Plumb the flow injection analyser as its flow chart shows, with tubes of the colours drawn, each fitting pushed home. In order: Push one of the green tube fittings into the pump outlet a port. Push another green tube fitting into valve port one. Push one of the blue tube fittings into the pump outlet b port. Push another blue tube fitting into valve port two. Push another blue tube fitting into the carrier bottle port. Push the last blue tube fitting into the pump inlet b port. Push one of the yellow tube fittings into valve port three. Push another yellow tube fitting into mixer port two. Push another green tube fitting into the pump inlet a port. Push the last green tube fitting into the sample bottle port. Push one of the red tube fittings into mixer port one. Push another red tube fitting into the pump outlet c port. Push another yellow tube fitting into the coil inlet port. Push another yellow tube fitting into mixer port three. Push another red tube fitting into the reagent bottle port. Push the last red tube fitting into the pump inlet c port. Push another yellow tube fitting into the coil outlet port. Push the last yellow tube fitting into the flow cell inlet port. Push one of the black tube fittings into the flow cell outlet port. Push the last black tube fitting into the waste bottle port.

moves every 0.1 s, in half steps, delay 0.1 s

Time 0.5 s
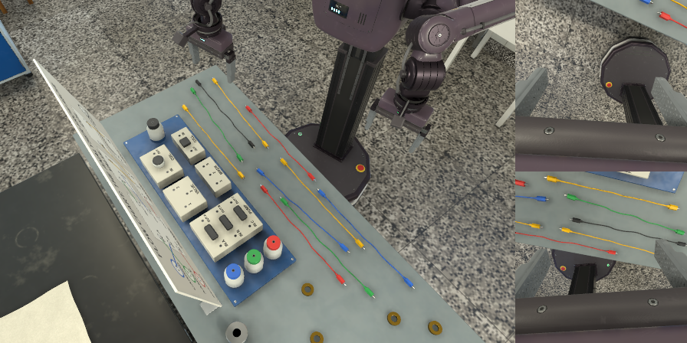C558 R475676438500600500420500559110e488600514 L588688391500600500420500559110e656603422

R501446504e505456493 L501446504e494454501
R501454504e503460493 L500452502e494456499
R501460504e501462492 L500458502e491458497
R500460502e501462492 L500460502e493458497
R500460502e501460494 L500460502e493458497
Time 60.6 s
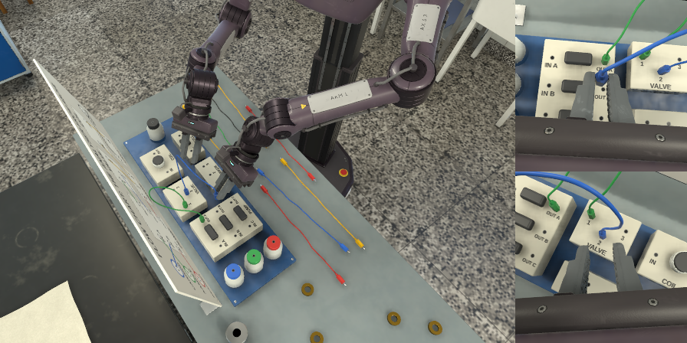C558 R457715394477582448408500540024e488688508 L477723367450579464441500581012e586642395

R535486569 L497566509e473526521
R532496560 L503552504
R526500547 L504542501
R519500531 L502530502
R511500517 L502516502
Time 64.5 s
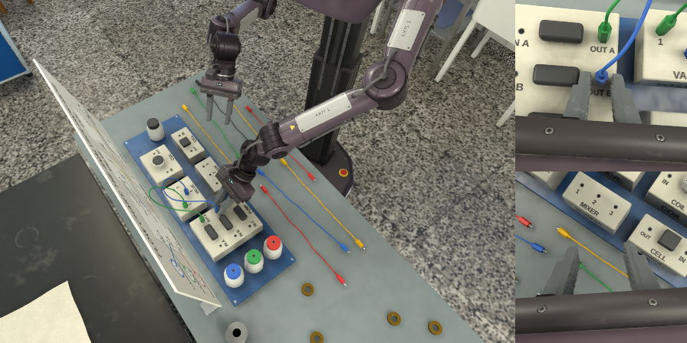C558 R477719430487583446403500524046e510693541 L476745368450578463441500581020e578654403

R536520563502484500500 L532420521e547460464
R533518555502486500500 L532402521500500500503
R528516546502488500500 L522386513
R522514539500490500500 L520388501499502496500
R515510530500492500500 L544424485491516479500e517446481
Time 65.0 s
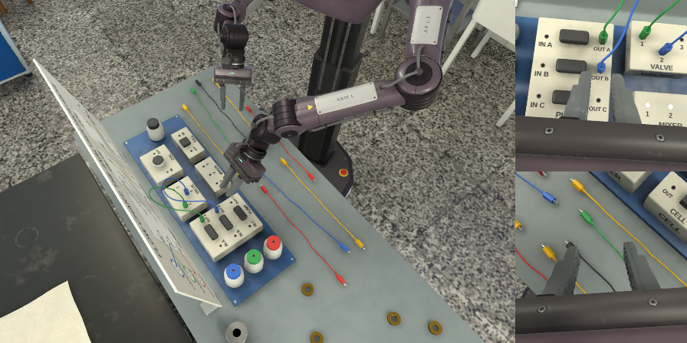C558 R486725446495584446400500509046e515688557 L483722373450578463441500581020e591643394

R512508522500494500500 L574468472481532458500
R508504513 L597502462475540447500
L611522458473544444500
L617530457470546442500e513466494
L615532459472546440500
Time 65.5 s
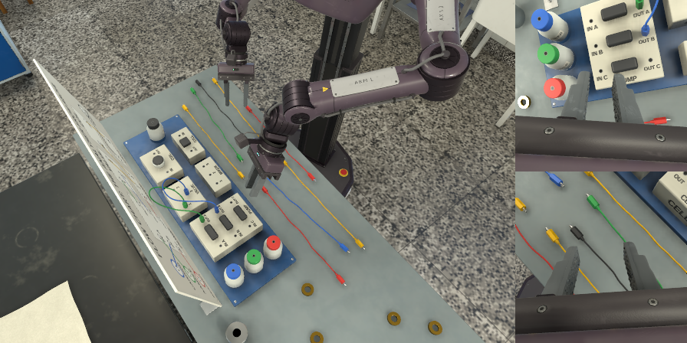C558 R488727451498584445400500505046e516685563 L504715365469586460472532591023e597631390

L613536460478544439500
L609540460484542438500
L607542460488542435500e480492501
L605544461490542435500e470494503
L603542461490542437500e476506504
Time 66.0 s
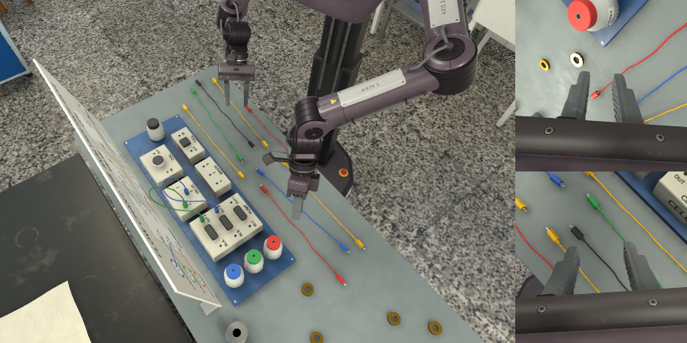C558 R488727451497584445400500505046e516684563 L534726353501586450536547581023e597626389

L603542463488540437500e488528504
R502498502 L598540466488538441500e497544507
L586536470492534449500e511548506
L573530476493528457500e513542506
L562526480492524463500e509536507
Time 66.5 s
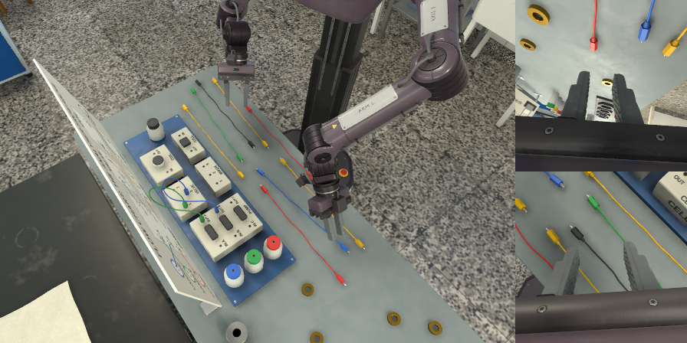C558 R488726451497584445400500505046e516684563 L561737342526573437582519555023e596633390

L544518485494520473500e509530507
L531512491497514480500e511522504
L518506497498506490500e507514503
hold
hold
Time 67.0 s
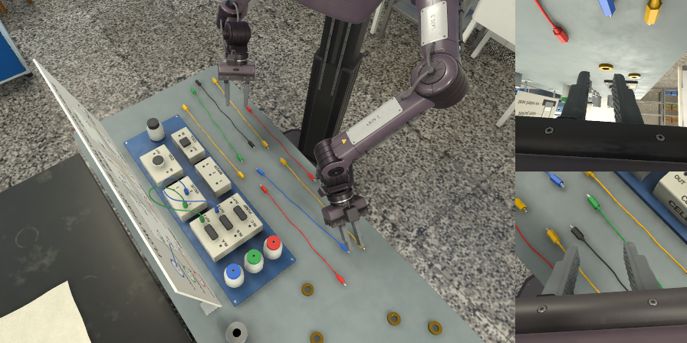C558 R488726451497584445400500505046e516685563 L572742338531563429591500540023e599640392

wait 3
R500500502 L498498502
hold
hold
R501500504
hold
R500500502 B500499500
B496491500
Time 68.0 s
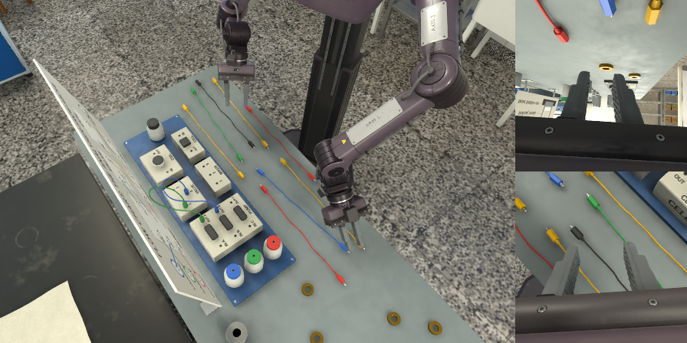C558 R488727451497584445400500505046e516684563 L572742338531563429591500541023e599640392

B490478499
B486468498
B486467498
B489475498
hold
